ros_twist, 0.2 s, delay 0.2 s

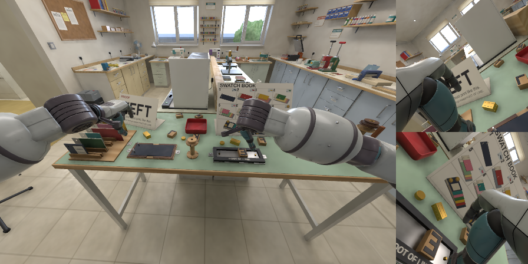R 684 -307 85, 2 -42 -91, 98 -16 10, 50, tips 21 10 153, 22 105 154, 9 54 92. L 785 248 154, 43 2 -90, -89 17 -42, 49, tips 22 -10 153, 22 -105 154, 8 -55 93. Camera 237 -10 476, 80 -10 -59, -12 -99 0

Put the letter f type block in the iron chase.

right_twist: {linear: {x: 0.104, y: -0.155, z: -0.030}, angular: {x: 0.09, y: 0.26, z: -0.12}}
right_gripper: {position: 0.050}
right_thumb: {thumb_x: 0.000, thumb_y: 0.000, thumb_z: 0.000}
right_index: {index_x: 0.000, index_y: 0.000, index_z: 0.000}
right_middle: {middle_x: 0.000, middle_y: 0.000, middle_z: 0.000}
left_twist: {linear: {x: 0.000, y: 0.001, z: 0.000}, angular: {x: 0.00, y: 0.00, z: 0.00}}
left_gripper: {position: 0.049}
left_thumb: {thumb_x: 0.000, thumb_y: 0.000, thumb_z: 0.000}
left_index: {index_x: 0.000, index_y: 0.000, index_z: 0.000}
left_middle: {middle_x: 0.000, middle_y: 0.000, middle_z: 0.000}
